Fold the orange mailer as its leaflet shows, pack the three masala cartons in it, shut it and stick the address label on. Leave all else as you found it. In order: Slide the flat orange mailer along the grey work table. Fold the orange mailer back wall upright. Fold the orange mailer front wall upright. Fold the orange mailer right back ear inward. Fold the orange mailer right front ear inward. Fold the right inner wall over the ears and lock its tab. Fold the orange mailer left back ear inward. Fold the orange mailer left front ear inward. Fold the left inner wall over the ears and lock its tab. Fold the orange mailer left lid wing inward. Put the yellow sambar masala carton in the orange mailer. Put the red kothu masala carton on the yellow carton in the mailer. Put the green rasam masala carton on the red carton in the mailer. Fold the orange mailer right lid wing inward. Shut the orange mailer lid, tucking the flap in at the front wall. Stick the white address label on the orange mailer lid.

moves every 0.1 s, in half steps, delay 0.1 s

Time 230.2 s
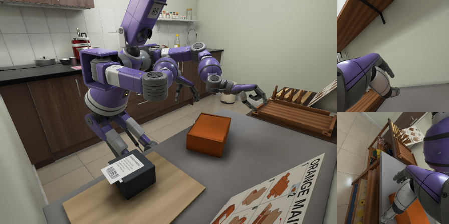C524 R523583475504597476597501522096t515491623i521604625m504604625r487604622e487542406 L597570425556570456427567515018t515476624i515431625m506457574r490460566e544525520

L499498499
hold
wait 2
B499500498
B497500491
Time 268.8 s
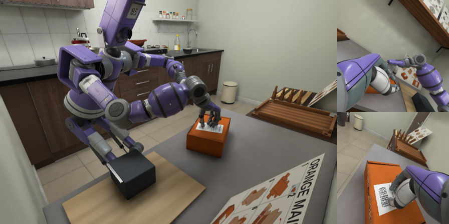C524 R541590423494600507587502548020t515529624i521564625m504565625r488566622e455566395 L517566464457526413412512547006t515468625i515439625m507456574r490460567e495548587

R484488507500490500500
R469496511500482500500
R460502514500478500500
R463502514500478500500
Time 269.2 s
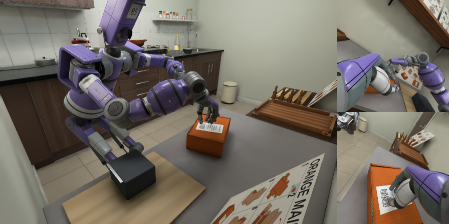C524 R538587424494600507584501554020t515529624i521564625m504565626r488566622e454565394 L517566464457526413412512547006t515468625i515439625m507456574r490460567e495548587

R477508508501486501500
R491516503
R499526501
R500530500
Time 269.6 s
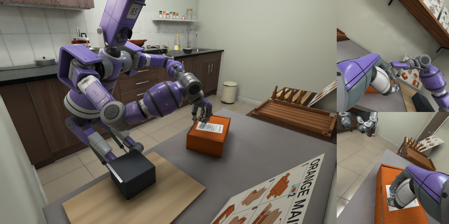C524 R533590426493600507578501563020t515529624i521564625m504565626r488566622e452568393 L517566464457526413412512547006t515468625i515439625m507456574r490460567e495548587

R500524500
R499518499
Rm500501501
hold
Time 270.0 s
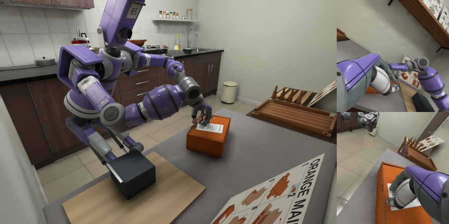C524 R533592427494600507578500563020t515529624i521564625m504564624r488565622e451569393 L517566464457526413412512547006t515468625i515439625m507456574r490460567e495548587

Rm500502502
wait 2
R500492497i501501500m500502503 Lt500505500i499494500
R500470497m500503503 Lt500511500i499488500
R501452499m500501501 Lt500516500i499484500
